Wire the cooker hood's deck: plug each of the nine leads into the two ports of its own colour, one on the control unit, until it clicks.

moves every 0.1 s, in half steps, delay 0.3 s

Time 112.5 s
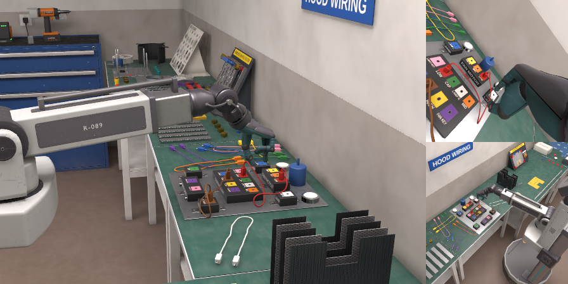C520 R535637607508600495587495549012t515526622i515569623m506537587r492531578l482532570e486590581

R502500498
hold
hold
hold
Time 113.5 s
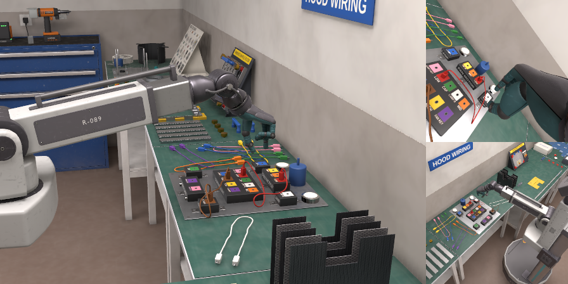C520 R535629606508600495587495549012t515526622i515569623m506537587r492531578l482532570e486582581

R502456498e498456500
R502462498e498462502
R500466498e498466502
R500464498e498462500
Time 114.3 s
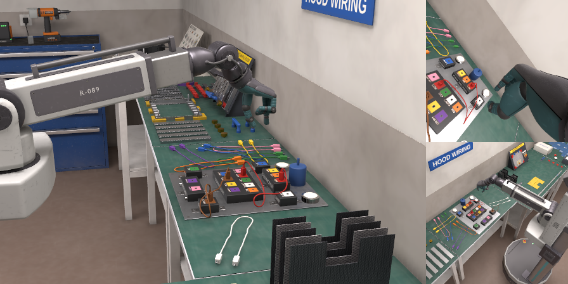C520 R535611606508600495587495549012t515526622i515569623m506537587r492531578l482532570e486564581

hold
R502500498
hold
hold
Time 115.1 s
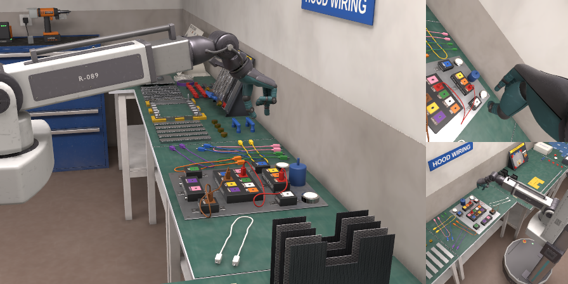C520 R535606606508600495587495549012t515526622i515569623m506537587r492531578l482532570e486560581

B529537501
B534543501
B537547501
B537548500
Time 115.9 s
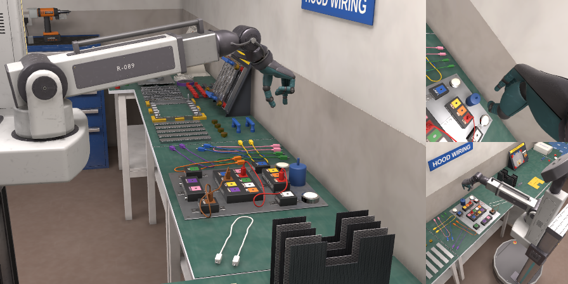C520 R554606642508600495587495549012t515526622i515569623m506537587r492531578l482532570e504560616

B511514500
hold
hold
hold
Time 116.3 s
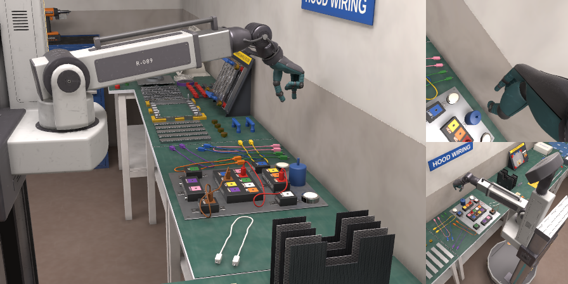C520 R561606655508600494587496549012t515526622i515569623m506537587r492531578l482532570e511560629

hold
hold
hold
hold
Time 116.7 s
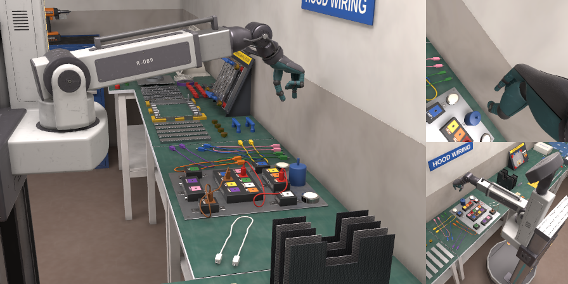C520 R560606654508600495587495549012t515526622i515569623m506537587r492531578l482532570e511560629

R497494480502492502500
R492492460504482504500
R486502441508468508500
R483514429510454510500
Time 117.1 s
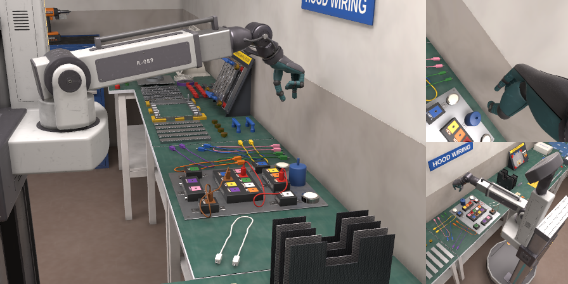C520 R560606653508600495586496551012t515526622i515569623m506537587r492531578l482532570e511560627

R483524421512448512500
R483530415511446514500
R480532411509444516500
R478534407509446514500
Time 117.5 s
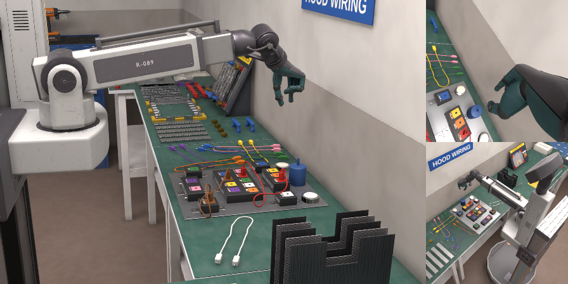C520 R556608639502600504567496574012t515526622i515569623m506537587r492531578l482532570e515562608

R476538405504456504500
R474540403500466494500
R472542401493474486500
R470542403489476482500
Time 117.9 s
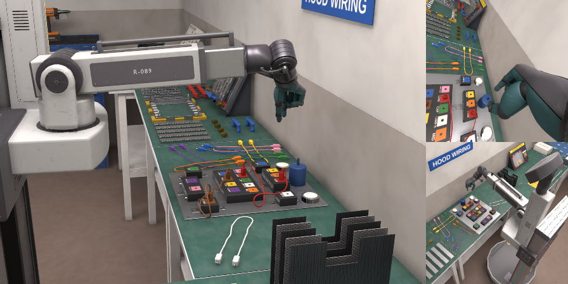C520 R551615620493599508535495593012t515526622i515569623m506537587r492531578l482532570e523568587

R470542405481470487500
R472542407478464495500
R477540415476458505500
R481536423477452515500
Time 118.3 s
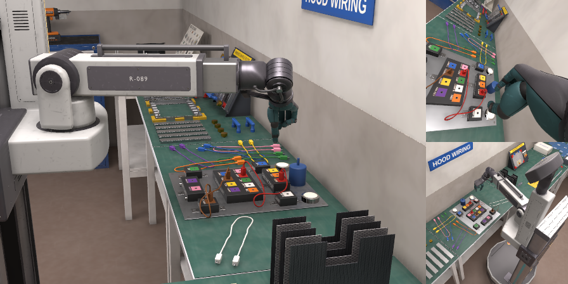C520 R545624599504600501515498599012t515526622i515569623m506537587r492531578l482532570e517574572

R487530436483452527500
R492524446487454533500
R492524448487456533500
R488528442485456529500
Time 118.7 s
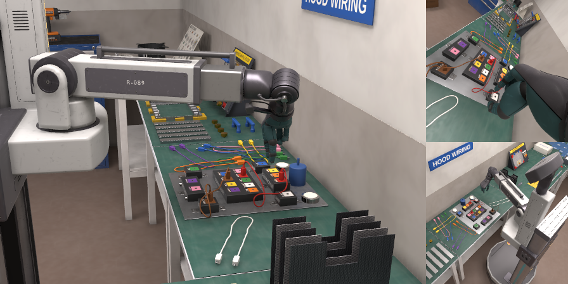C520 R540632582497599488481511598012t515526622i515569623m506537587r492531578l482532570e525578565

R481534433481452517500
R477538427476450507500
R477536427474448505500
R477536429474448509500
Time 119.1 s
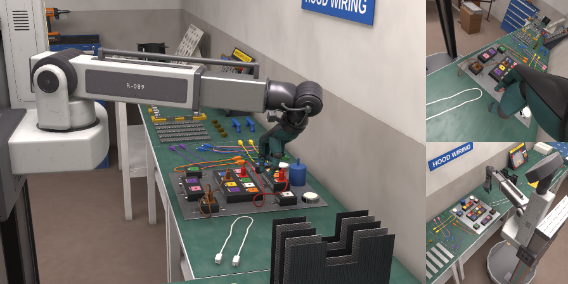C520 R536638569486596475448514584012t515526622i515569623m506537587r492531578l482532570e536584564

R479536431477448515500
R479536431477450519500
R479538433477452525500
R481540435479454529500
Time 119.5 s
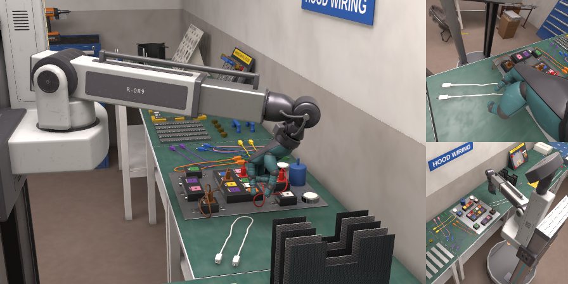C520 R531646553494590456420521556012t515526622i515569623m506537587r492531578l482532570e534592565

R481540437479460531500
R482540443481466531500
R484538455487476523500
R489534466490488510500
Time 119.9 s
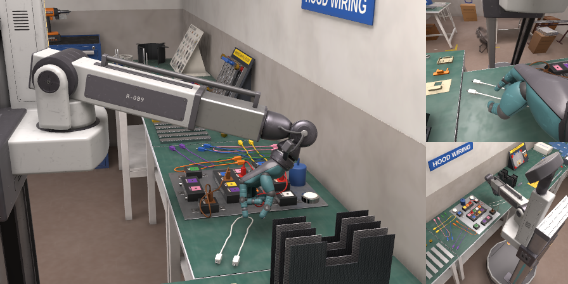C520 R527654539494582443403509524012t515526622i515569623m506537587r492531578l482532570e533606566

R491528478494494504500
R492522488
R496514496
hold
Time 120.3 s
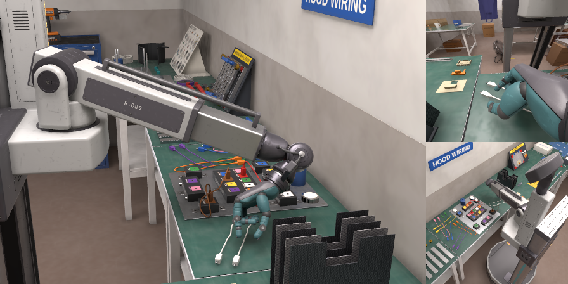C520 R523661531492577436401500512012t515526622i515569623m506537587r492531578l482532570e532616565

hold
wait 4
R485512481500502500500
R473524465500504500500
R475528467
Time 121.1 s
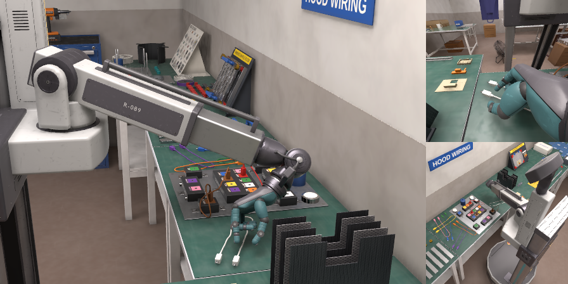C520 R523663530492577436401500512012t515526622i515569623m506537587r492531578l482532570e531618565

R483526479500502500500
R490522490
R496520498
R498514500
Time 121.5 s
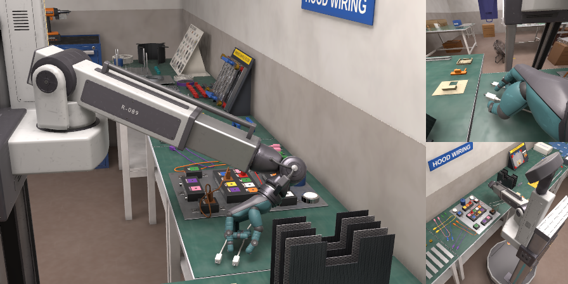C520 R518667524491577436401500514012t515526622i515569623m506537587r492531578l482532570e527622559

R500510500
R500508498
hold
Rt499506499i501495500m500499498r500500498
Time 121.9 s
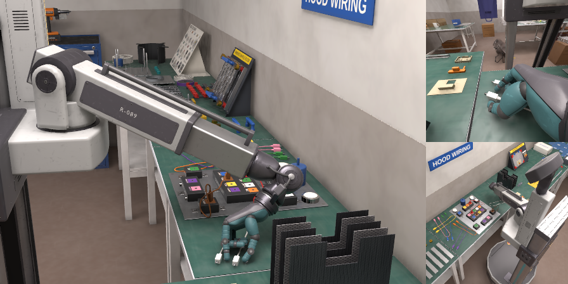C520 R517671524491576436401500514012t516526622i515569623m506537587r492531578l482532570e526625559

Rt499511497i501490498m500498496r500499496l501499497
Rt500516496i502485497m500498496l502499496
R504502498t500514496i502485497m501498496r500499496
R504496500m501498496r500499496l502500496
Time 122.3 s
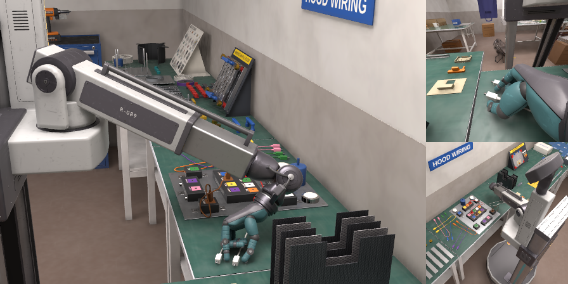C520 R516671524491576436401500514010t517527622i516567623m506536586r492531578l482532570e526625559

Rt500509497i501489497m500499496r500499496l501499496
Rt500509498i501491497m500499496r500499496l501499496
Rt500505500i501495499m500499496r500499496l500499496
Rm500499496r500499496l500500498
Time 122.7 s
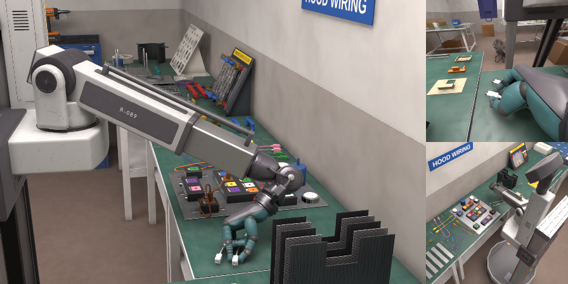C520 R517671524491577436401500514000t516536620i516559622m507533580r492530573l484531563e526625559

Rm500499496r500499496
Rt501507498i501493498m500500497r500500497l500501499
R502500500
hold
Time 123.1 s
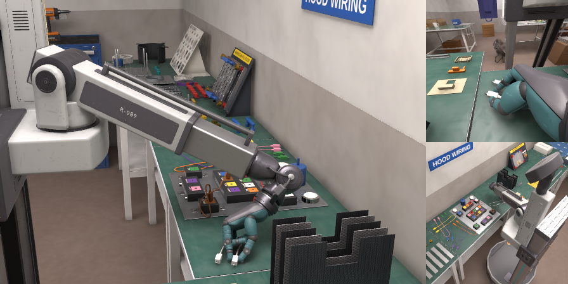C520 R517671524491577436401500514000t516536621i517560622m507532576r492528569l483530560e526625559

Rt501508498m500500499r500501498
hold
R502496500
R502482502500500498500
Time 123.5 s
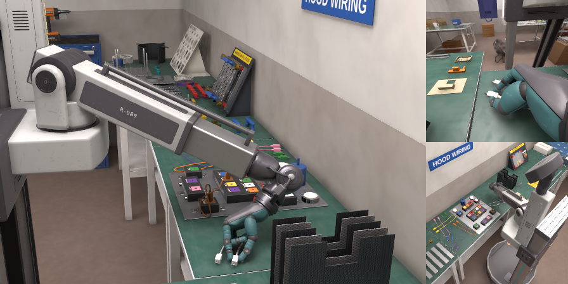C520 R517671524491577436401500514000t516536621i517560622m507533573r492529567l483530559e526625559

R502468504498500494500
R504454512492502488500
R509448520485506483500
R511450528475512477500
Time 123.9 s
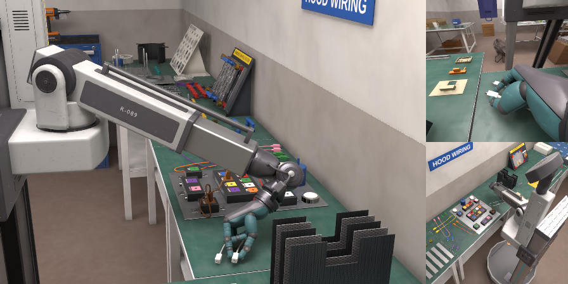C520 R517668524492577436401501514000t516537622i517560622m507533573r492529566l483531558e526623559

R513458532467518473500t502509497i501491498m500500499r499500497
R517466533465522471500t502511496i501489497m500500498l501500500
R517472535465522471500t502512495i501487496l501500499
R519476537467522469500t502507497i501492498
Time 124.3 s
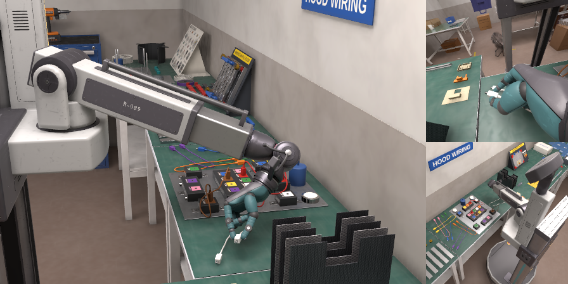C520 R519656529498565424404521520000t516537622i517561622m507533573r492529566l483531558e524612567

R519478537467522469500t501507497i501493498l501500501
R519480537469522469500m500500501
R519484537471520467500
R515488531480510461500
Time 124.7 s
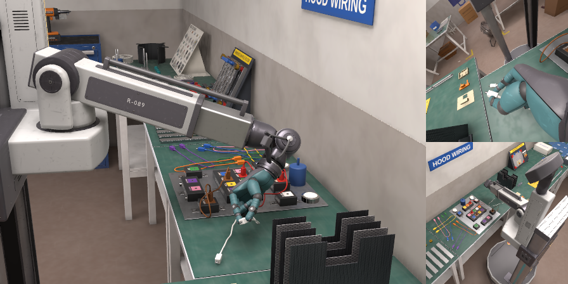C520 R523650537497544410416548526000t517537621i516560622m507533571r492529565l483531557e525609576

R511490526488498454500
R507490522494492452500t501508497i501492498r500500499
R509490522496492452500t501510497i501490498m500500499
R511490526498494450500t501511496i502488497r500500498l501500500
